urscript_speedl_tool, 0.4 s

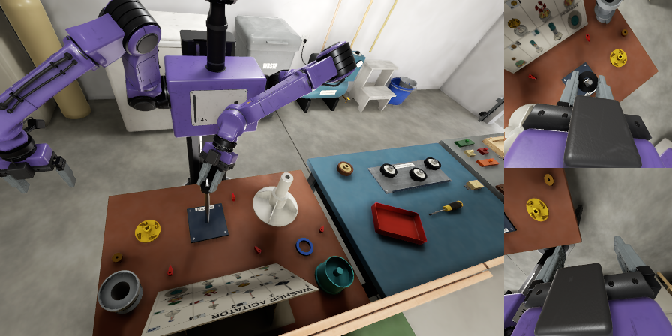R -464 564 362, 0 100 0, -96 0 -28, 94. L -52 579 414, -29 81 -51, -87 0 49, 35. Base. Camera 829, 11 75 65, 99 -15 0

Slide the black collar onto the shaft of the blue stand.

speedl(in_tool([0.000, 0.000, 0.000, 0.00, 0.00, 0.00]), a=5) # right
rq_move(0) # right
speedl(in_tool([-0.109, -0.002, 0.147, 0.00, 0.00, 0.00]), a=5) # left
rq_move(187) # left
set_base([0.000, 0.000, 0.000])
